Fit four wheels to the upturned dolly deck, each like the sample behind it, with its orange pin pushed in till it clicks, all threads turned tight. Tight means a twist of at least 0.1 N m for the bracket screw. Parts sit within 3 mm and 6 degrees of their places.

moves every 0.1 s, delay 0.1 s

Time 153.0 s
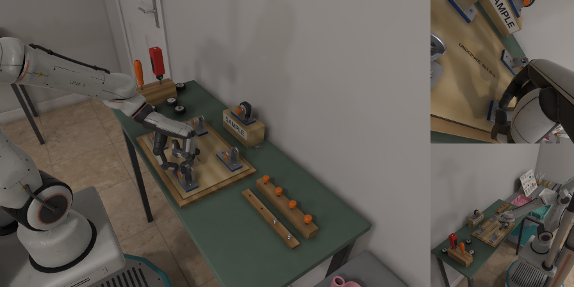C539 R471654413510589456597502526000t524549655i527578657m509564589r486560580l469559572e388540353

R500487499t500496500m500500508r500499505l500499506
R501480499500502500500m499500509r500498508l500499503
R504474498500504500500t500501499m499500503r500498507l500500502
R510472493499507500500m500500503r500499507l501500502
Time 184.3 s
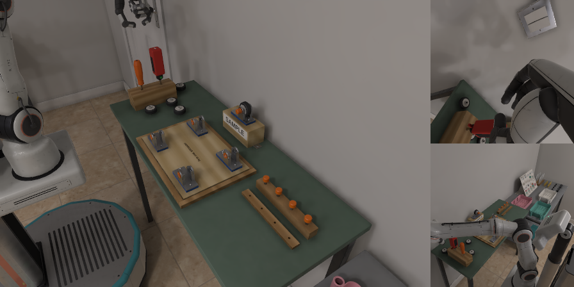C539 R423592560526590464589493546010t524544655i525589657m509562605r486557593l469555585e347542465

hold
hold
hold
Rt500499502i500502503m499500502
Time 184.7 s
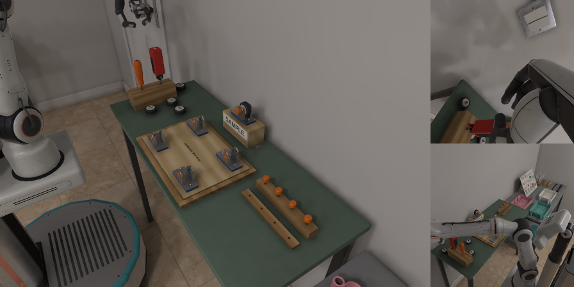C539 R423592559525590464589493546010t524544655i525589657m509562605r486557593l469555585e347542465

R500499498t500489512i499516515m499501518
Rt499467522i501536522m497523552
Rt498451518i506548515m499564566
Rt499458507i509535504m501580548
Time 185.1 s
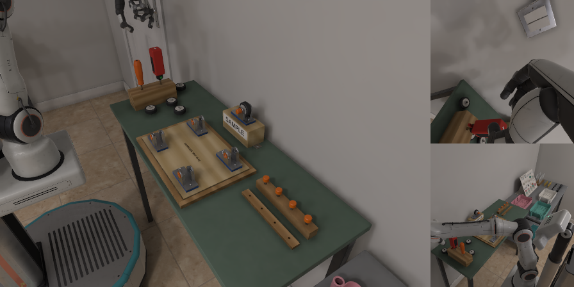C539 R423592559525590464588493546054t524520674i524619678m507573646r486557593l469555585e347542465

Rt499476499m503560517
Rt499490498i504508498m502528501
Rt499495499
Ri501503499
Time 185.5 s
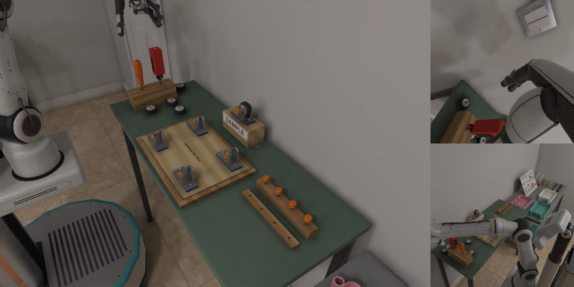C539 R423592559525590464588493546136t522486676i533647678m509647678r486557593l469555585e347542465

Rt500501501i500498501
R502498497501502500500t500507501i500491501m500494500
R504497494502506500500t499512501i500486501m500489500
R506496491503510499500t499515501i500489500m500489500
